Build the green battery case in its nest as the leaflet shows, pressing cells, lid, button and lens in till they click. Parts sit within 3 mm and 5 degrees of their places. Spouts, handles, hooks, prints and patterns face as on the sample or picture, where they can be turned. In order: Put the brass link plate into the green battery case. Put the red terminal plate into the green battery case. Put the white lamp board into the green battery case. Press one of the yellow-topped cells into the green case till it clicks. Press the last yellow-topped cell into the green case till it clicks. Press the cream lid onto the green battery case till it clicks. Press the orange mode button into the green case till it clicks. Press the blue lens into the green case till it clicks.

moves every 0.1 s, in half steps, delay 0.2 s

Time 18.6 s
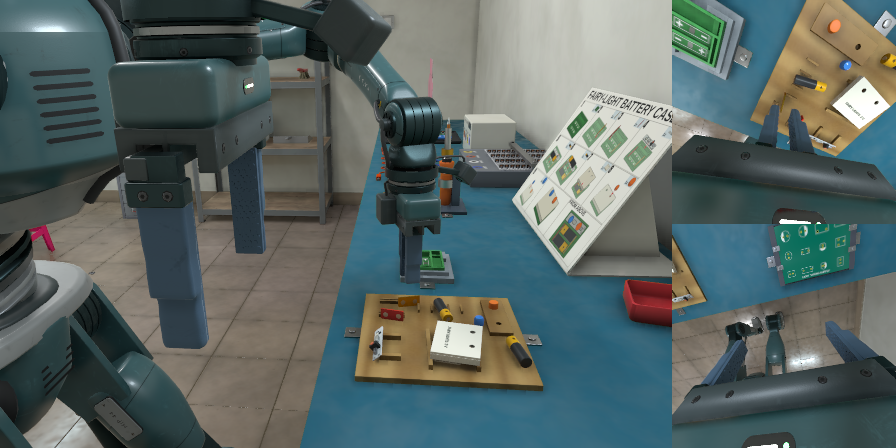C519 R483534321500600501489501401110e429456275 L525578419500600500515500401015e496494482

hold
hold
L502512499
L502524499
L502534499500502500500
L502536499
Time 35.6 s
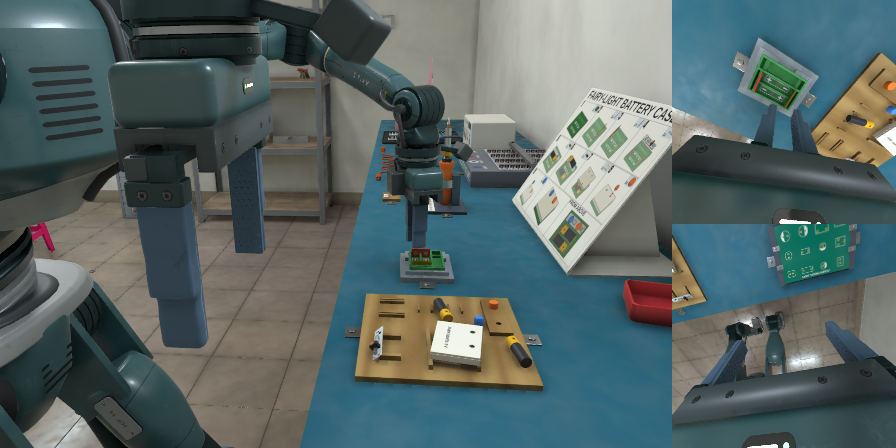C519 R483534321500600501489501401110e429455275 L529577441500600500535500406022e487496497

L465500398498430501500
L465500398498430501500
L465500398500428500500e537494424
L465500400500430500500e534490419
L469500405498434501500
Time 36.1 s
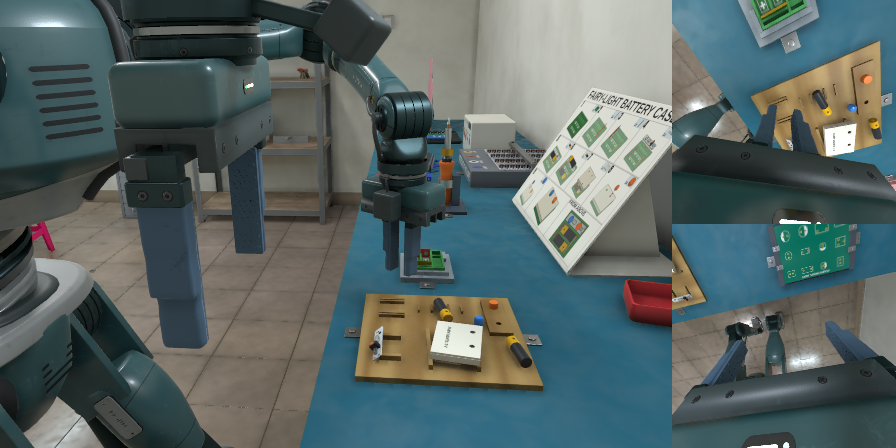C519 R483534321500600501489501401110e429455275 L520577414500600500585500447022e498495480

L473502416498442501500
L477504430498454501500
L482508447498472501500
L486512462500486500500
L494512479
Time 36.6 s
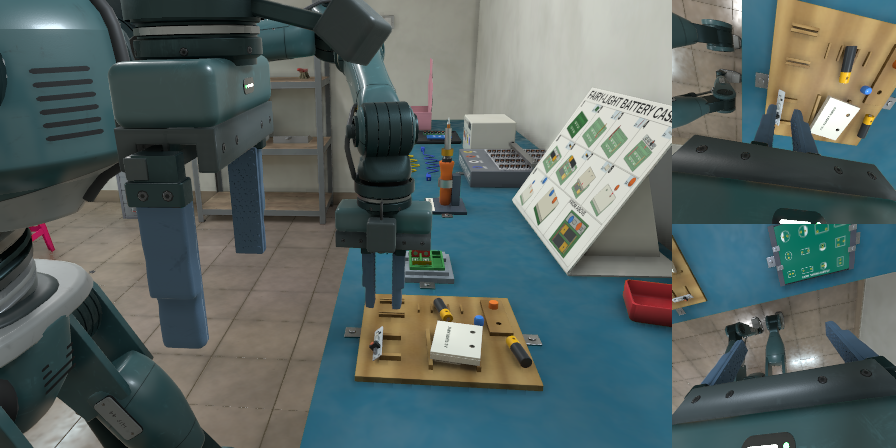C519 R483534321500600501489501401110e429455275 L513578393500600500600500490022e503495462

L497510490
L499508498
hold
L500502500
hold
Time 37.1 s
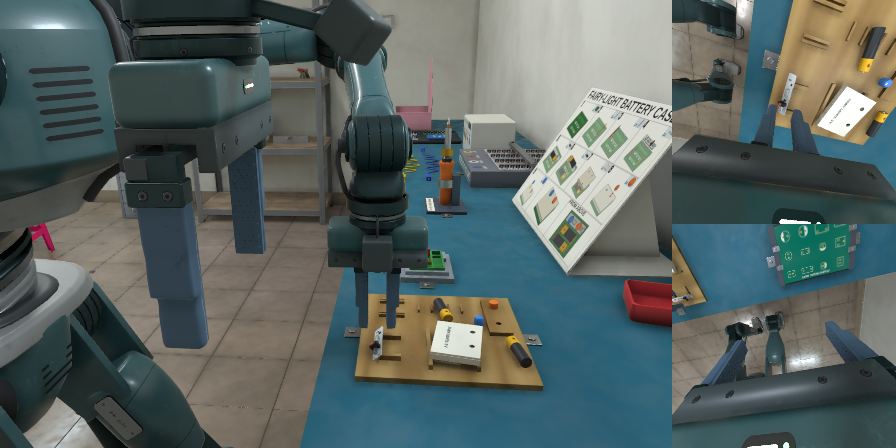C519 R483534321500600501489501401110e429455275 L512580390500600500600500493022e504497459

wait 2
L502508499500502500500
L504516499500506500500
L504524499500506500500
L502526499498506501500
L500522500
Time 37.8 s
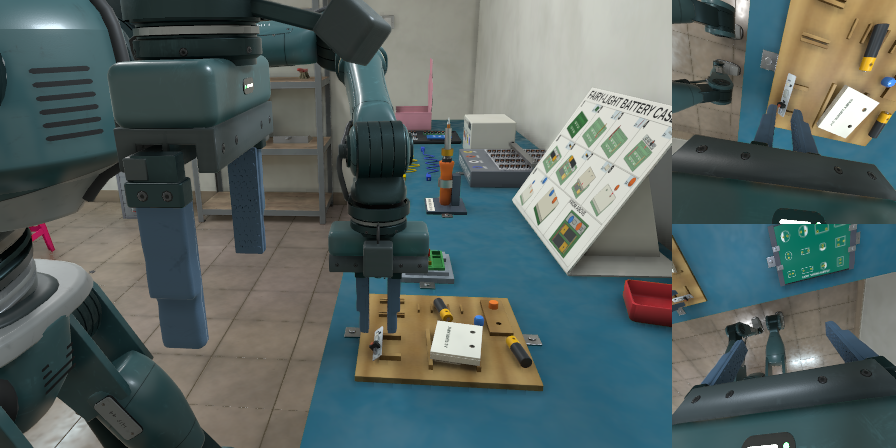C519 R483534321500600501489501401110e429455275 L512582390500600500599500490022e504499458

L500514500
hold
hold
L500500500502500499486
hold
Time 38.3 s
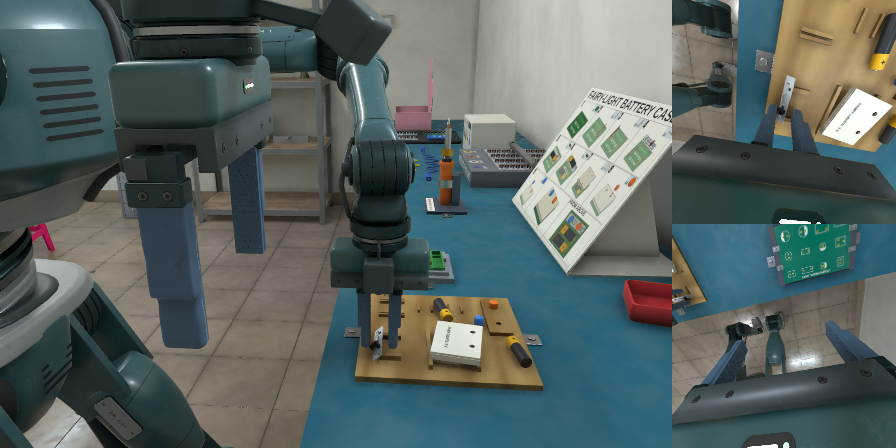C519 R483534321500600501489501401110e429455275 L512586390500600499599500488022e504501458

hold
hold
L508504500
hold
hold
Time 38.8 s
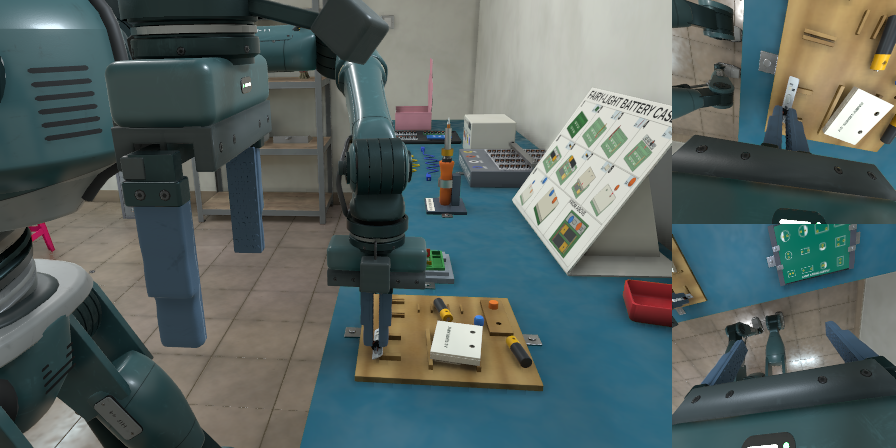C519 R483534321500600501489501401110e429455275 L511586390499600501599501488007e504501458

hold
hold
hold
L504502501499500498511
L500500500
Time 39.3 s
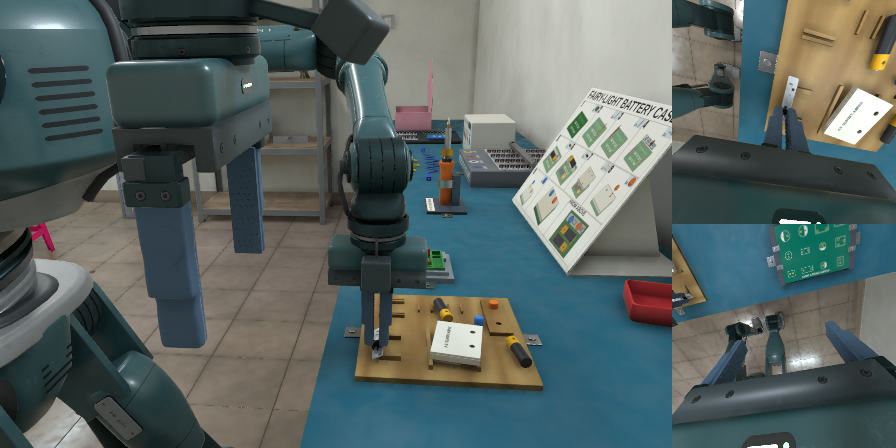C519 R483534321500600501489501401110e429455275 L511586390499600501599501488006e504501458

L500496500
L498492501
L500492500
hold
hold
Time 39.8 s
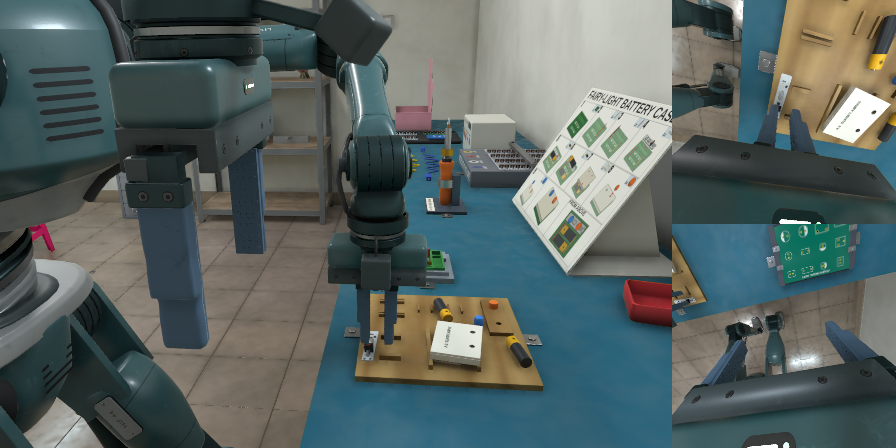C519 R483534321500600501489501401110e429455275 L511585390500600500599500488018e504500458

hold
L495502504498504501505
L490506507498506501500
L488512510500508500500
L492516507502510499500
L495516504
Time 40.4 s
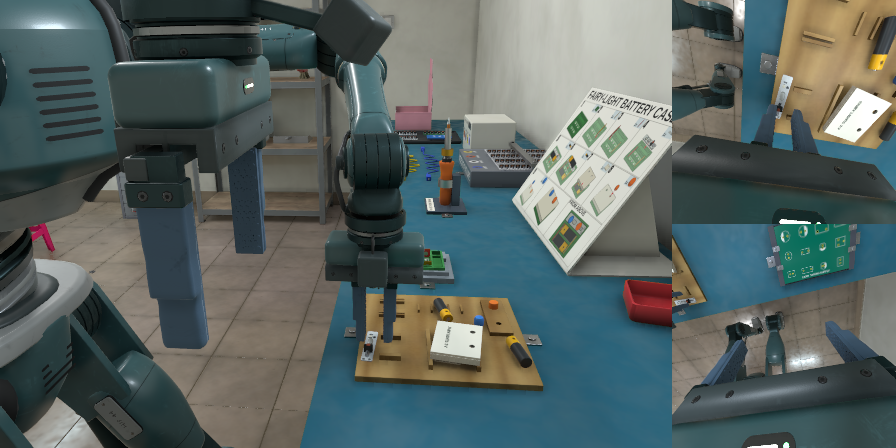C519 R483534321500600501489501401110e429455275 L510586391500600500599500484023e504500459

L497512503500502500500
hold
hold
L501500498500500500485
hold
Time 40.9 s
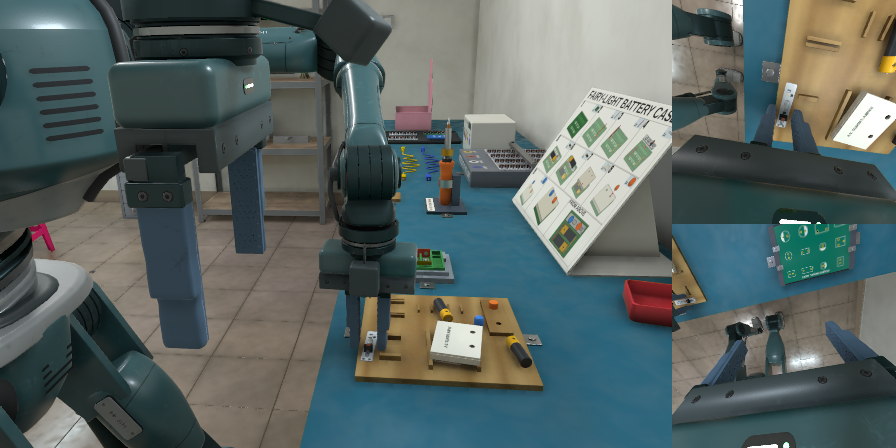C519 R483534321500600501489501401110e429455275 L509588392500600500598500481023e504501459

L500500500
hold
hold
L500500500500500500496
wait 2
L500488500500500500504
L501476502
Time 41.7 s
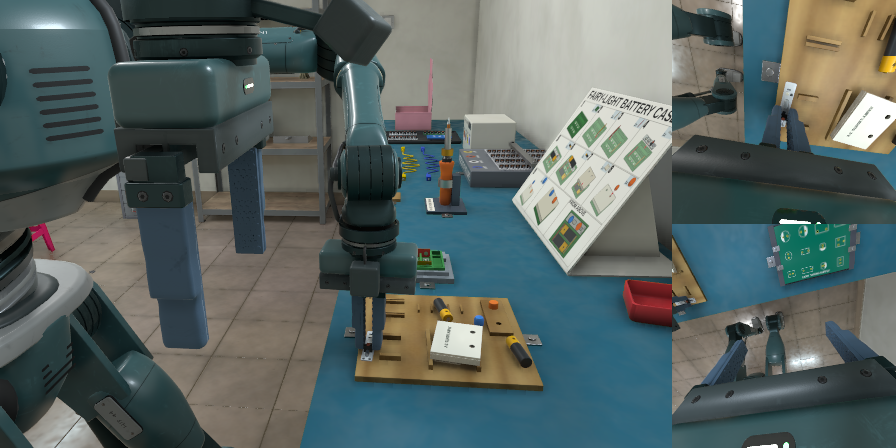C519 R483534321500600501489501401110e429455275 L509588392500600500598500481010e504501459

L507460510
L514454527500498500500
L531464555e487470552
L543482579500498500500
L549494592500496500500
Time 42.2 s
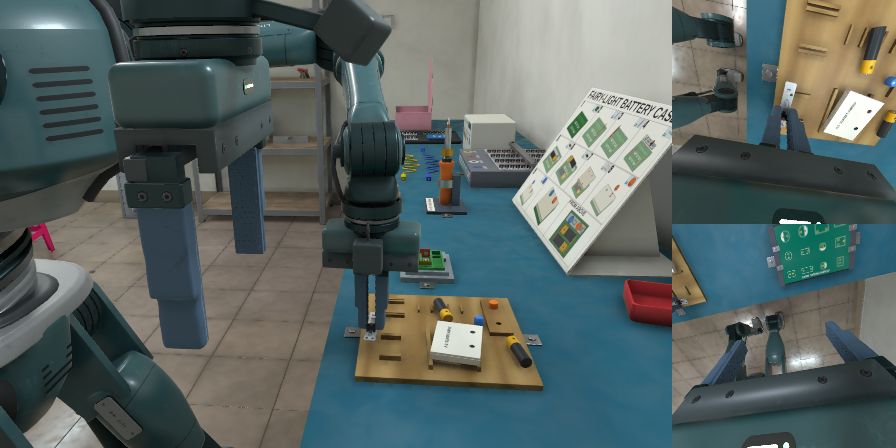C519 R483534321500600501489501401110e429455275 L511580396500600500598500482010e502496466

L549500594
L551500593502498499500
L551500593502496499500
L549500592
L549500592
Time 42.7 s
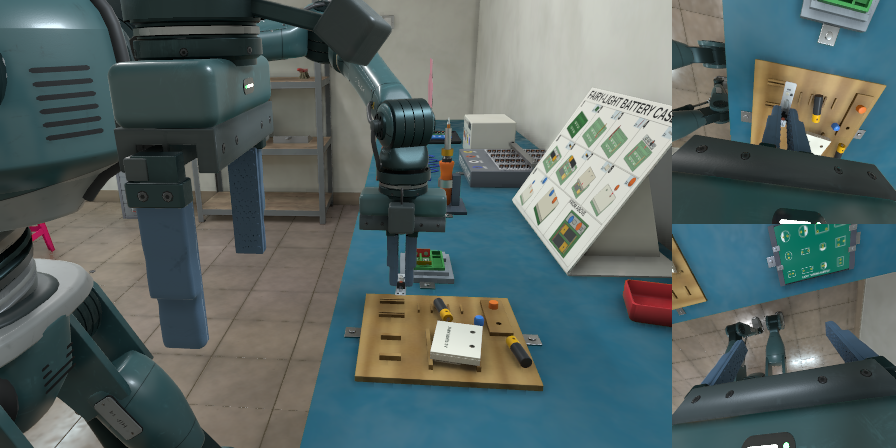C519 R483534321500600501489501401110e429455275 L524578420500600500599500484010e495495485

L548502588502498499500e478502536
L544504583502496499500e480498529
L539510572
L533514559500498500500
L523518541
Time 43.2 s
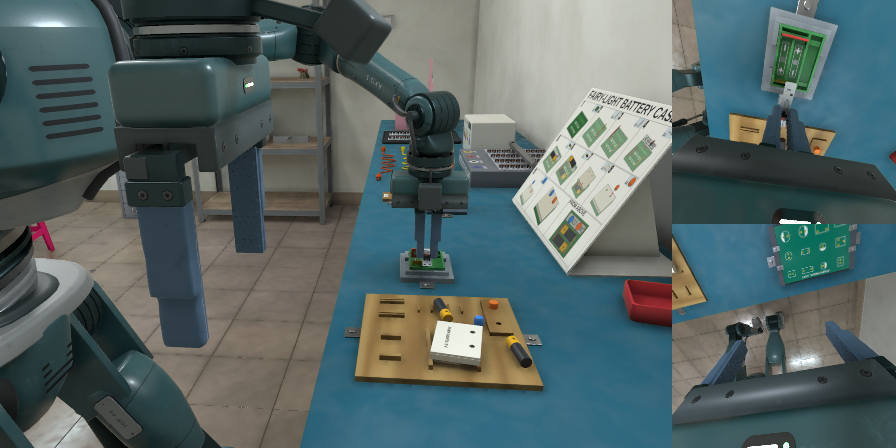C519 R483534321500600501489501401110e429455275 L537579443500600500599500487010e489497494

L514520527
L506516513
L504512505
L501508502
hold
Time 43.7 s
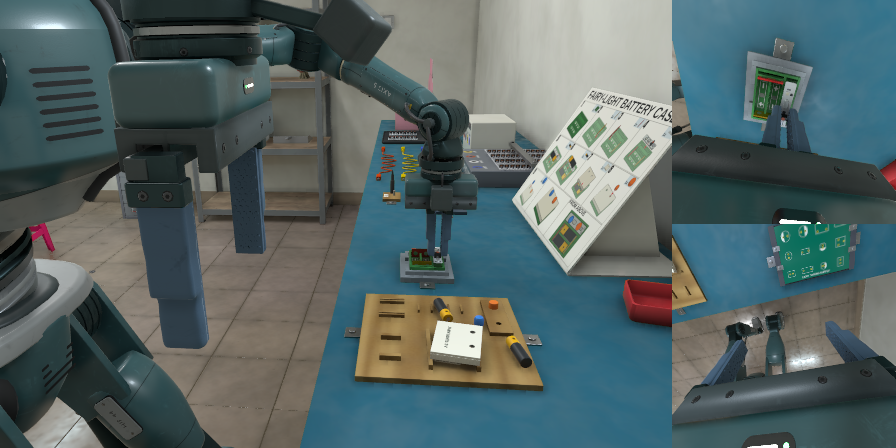C519 R483534321500600501489501401110e429455275 L541583451500600500599500488010e489499496

hold
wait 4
L500502500
L501502502
L501502502
L501502502
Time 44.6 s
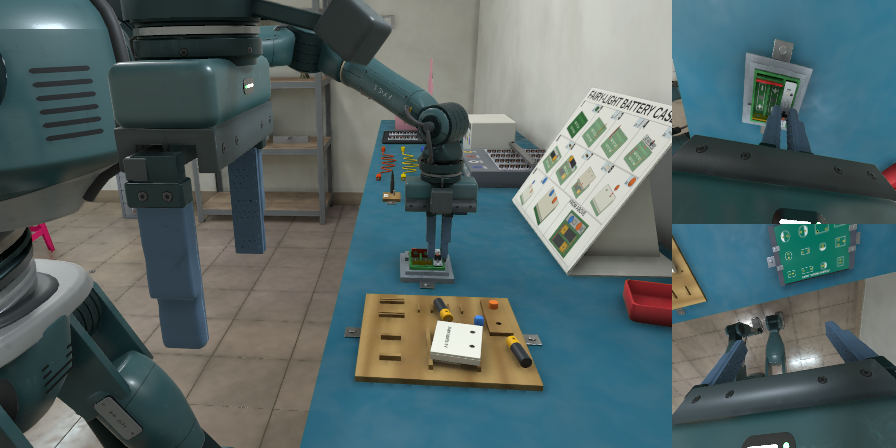C519 R483534321500600501489501401110e429455275 L541584451500600500599500488010e489500496

L500504500
L500504500
L500504500
hold
L500504500
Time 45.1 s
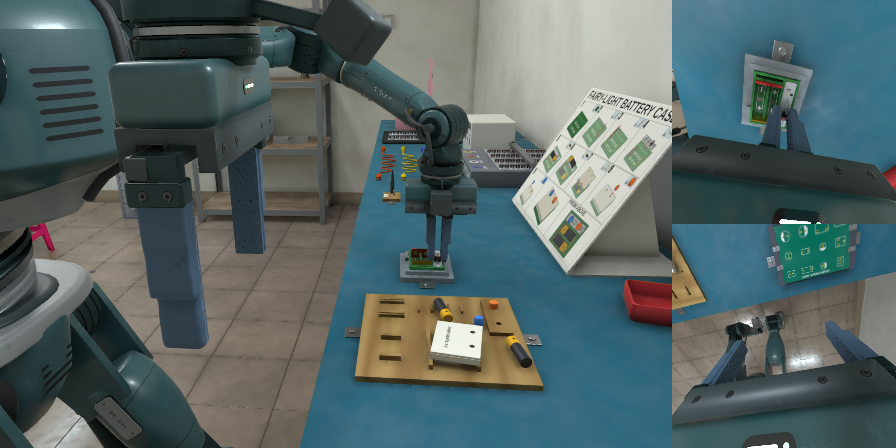C519 R483534321500600501489501401110e429455275 L541585452500600500599500488010e489500495

L499504498
L499504498
L500504500
L500504500
hold
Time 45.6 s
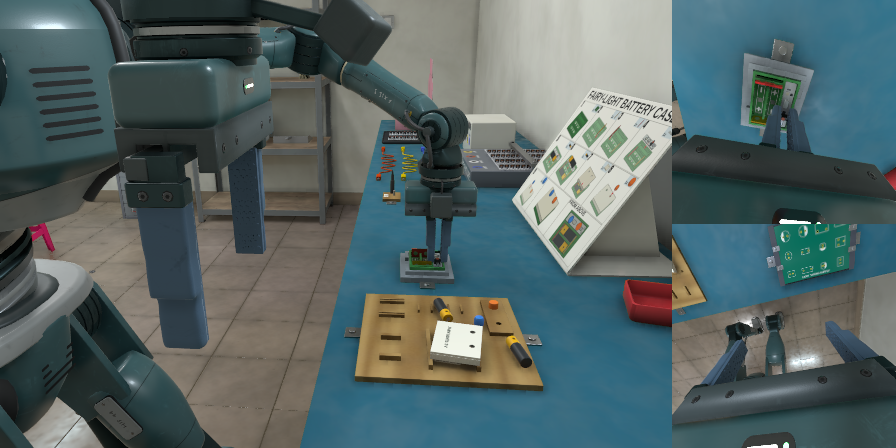C519 R483534321500600501489501401110e429455275 L541586451500600500599500488010e489500495

L500500500
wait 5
L500500500500500500510
L500500500500500500508
hold
hold
hold
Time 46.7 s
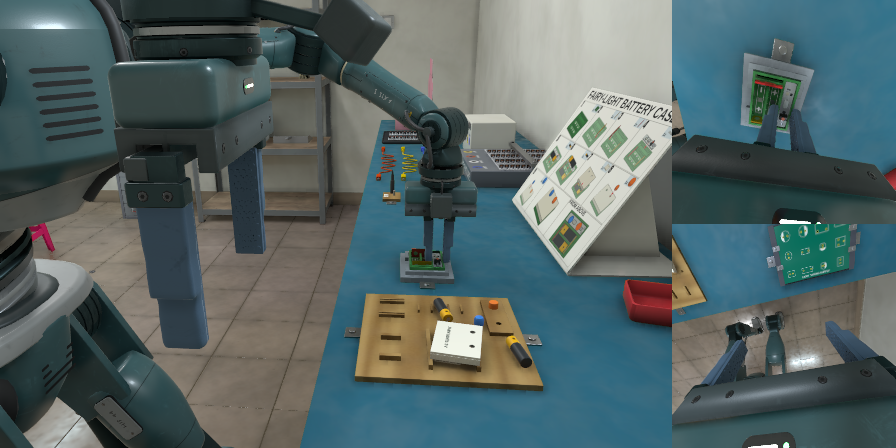C519 R483534321500600501489501401110e429455275 L541586451500600500599500488018e489500495

hold
L499490498
L500478494500498500500
L496464474499492498500
L493460450500488500506
L489470424500482500500
L485488404500476500500
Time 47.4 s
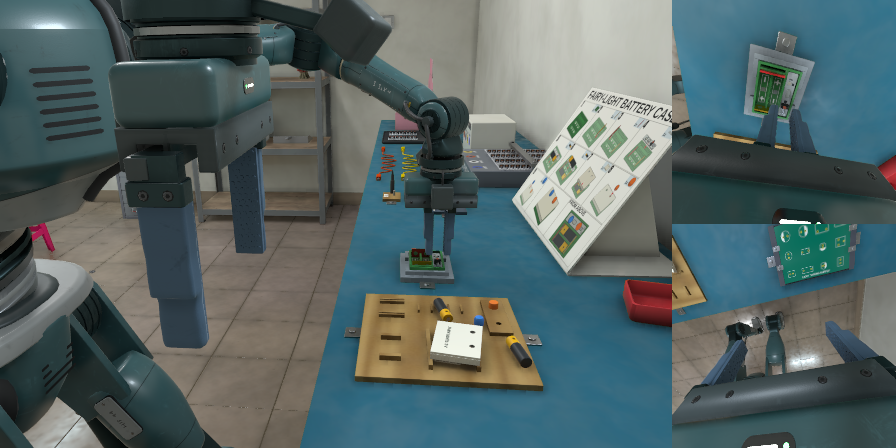C519 R483534321500600501489501401110e429455275 L541579446500600500600500493018e490498494

L484498400500474500500
L485500402500476500500e533494438
L486502414498480501500e528492441
L489504428498482501500e522500449
L493510448
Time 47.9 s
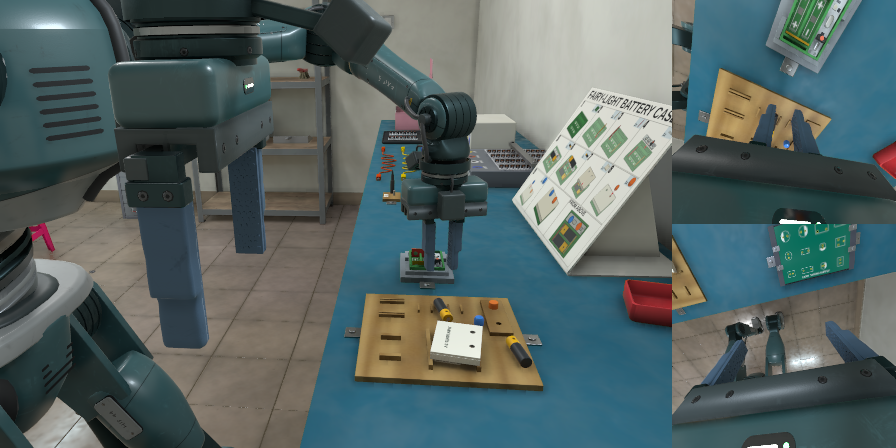C519 R483534321500600501489501401110e429455275 L537578421500600500599500514024e498496479

L493512464500496500500
L496512478
L498510488
hold
L501504502
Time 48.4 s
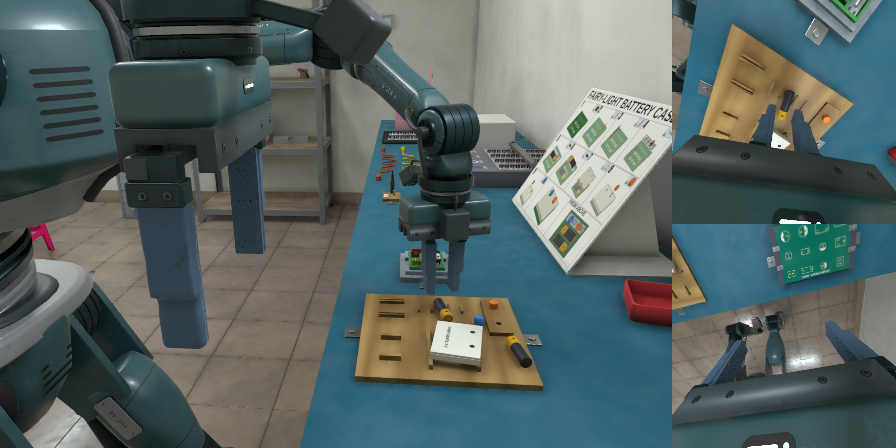C519 R483534321500600501489501401110e429455275 L535580412500600500598500519024e501498472

hold
L500502500
hold
L500500500
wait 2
L500504500500502500500
L502508501500506500500
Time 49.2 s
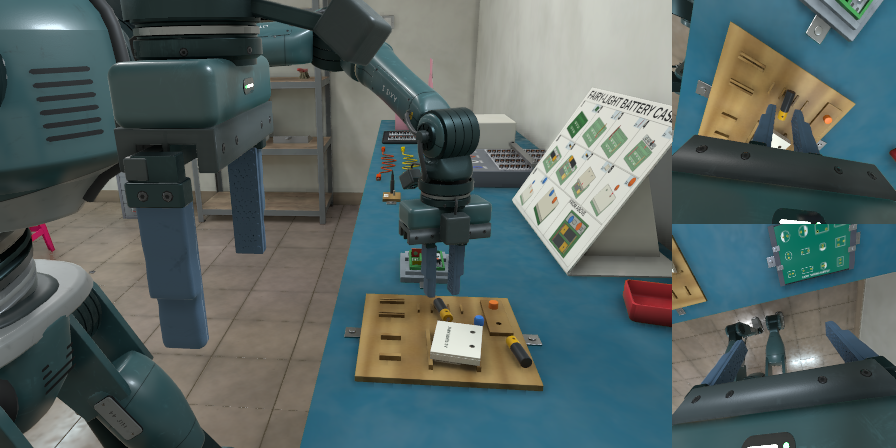C519 R483534321500600501489501401110e429455275 L535581412500600500598500519024e501498472

L504516501500512500500
L504520501500514500500
L502524499
L500524500500504500500
L500518500
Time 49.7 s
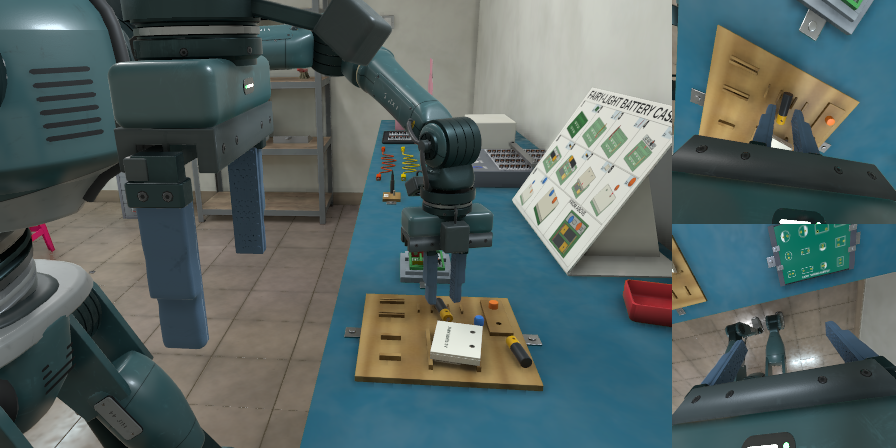C519 R483534321500600501489501401110e429455275 L536586413500600500599500510024e501501472

L500510500
hold
hold
L500500500500500500485
hold
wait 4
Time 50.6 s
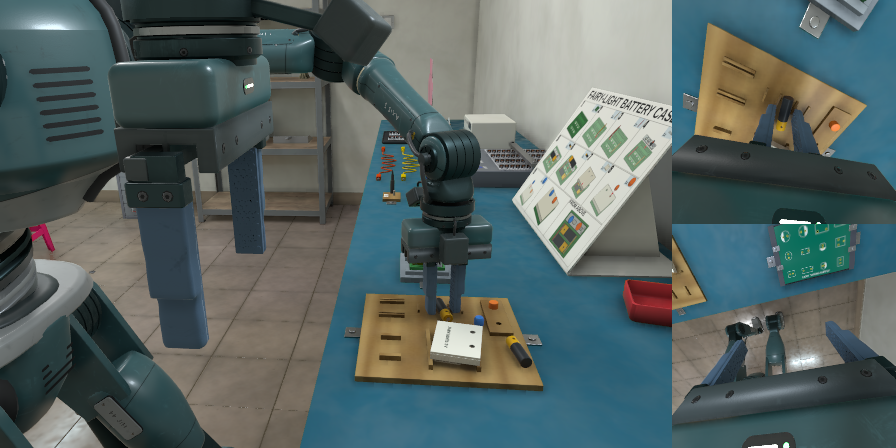C519 R483534321500600501489501401110e429455275 L536588413500600500600500510024e501502471

hold
hold
hold
L500500500500500500495
L500500500500500500504
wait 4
L500490500
L501476502
L500460508500504500500
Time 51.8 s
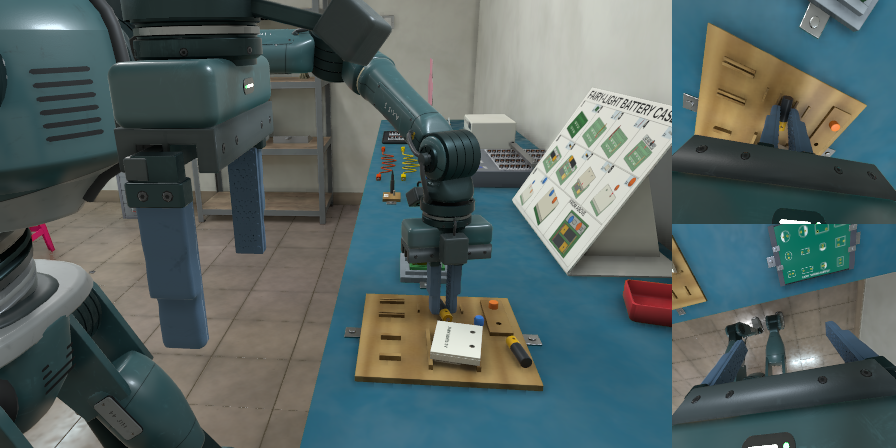C519 R483534321500600501489501401110e429455275 L536587413500600500600500510013e501502471

L500450521500506500500
L495458554500510500500
L494474583500514500500
L492490598500514500500
L491498601501514502500e459492571
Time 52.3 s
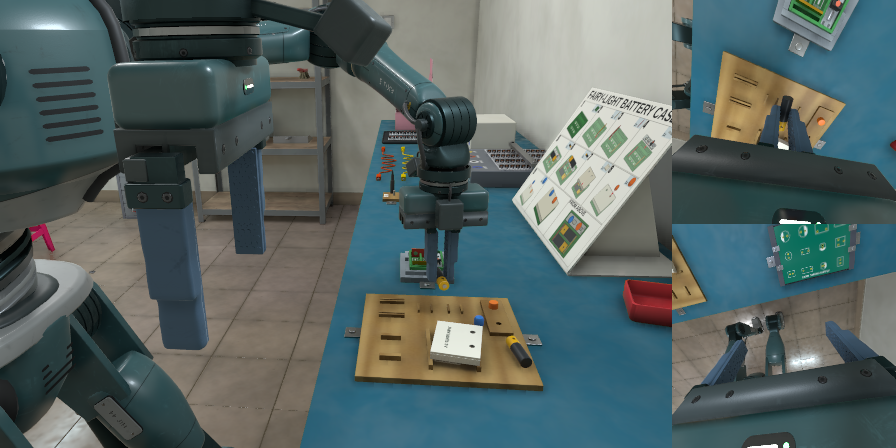C519 R483534321500600501489501401110e429456275 L535577426500600500600500501013e497496482

L492502597501514502500
L493502588502514499500
L494508575502512499500
L496510562500508500500
L497514547
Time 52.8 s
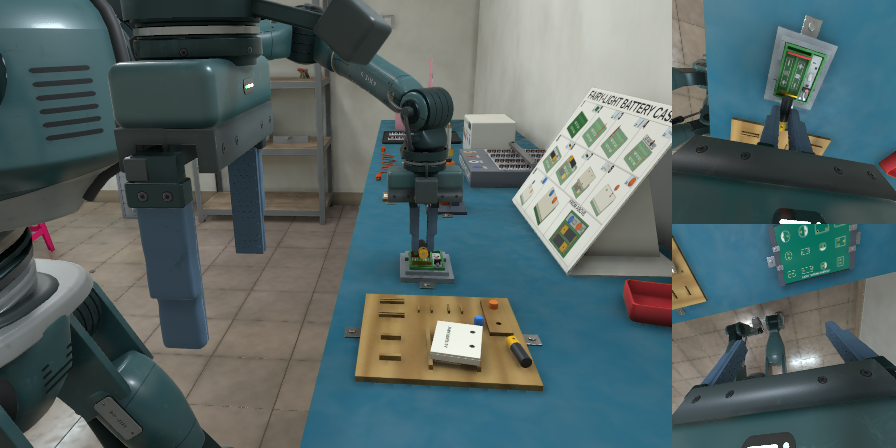C519 R483534321500600501489501401110e429455275 L533578447500600500599500490013e486496499

L497514532
L499514517502500499500
L500510506
L500506500
L500502500
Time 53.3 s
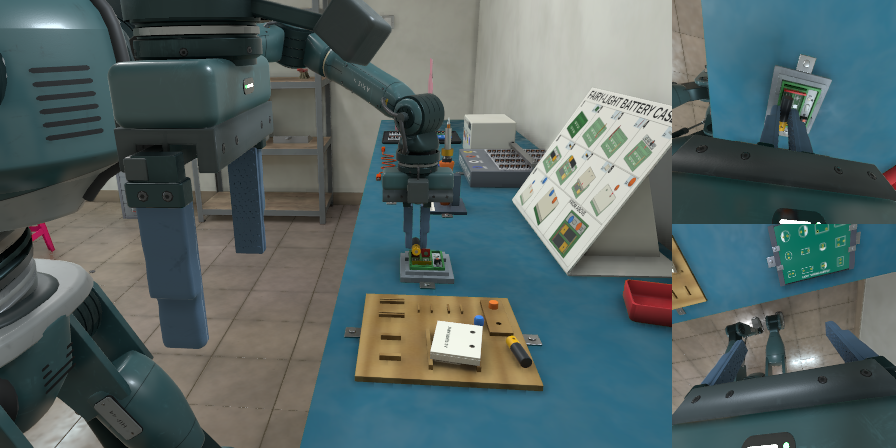C519 R483534321500600501489501401110e429455275 L533581455500600500599500488013e482498503

L500502500
hold
hold
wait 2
L500500500501502502500
L500502500504502505500
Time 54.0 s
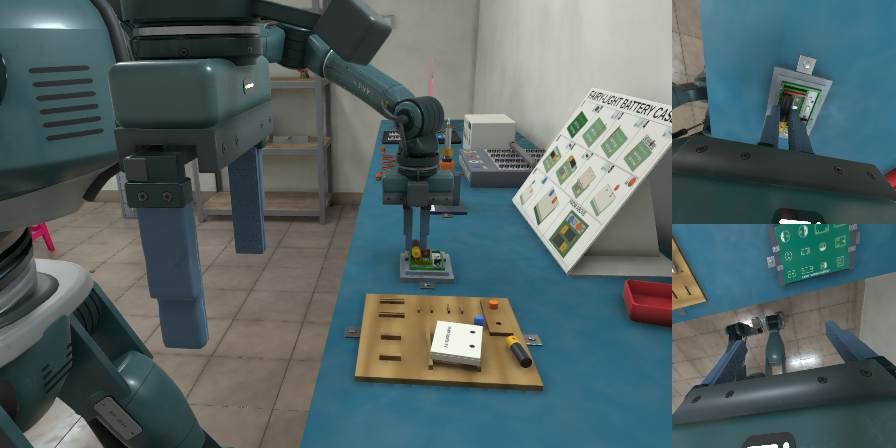C519 R483534321500600501489501401110e429455275 L533582455500600500599500488013e483498502

L500506500504500505500
L500508500
L501510502
L500510500
L500508500
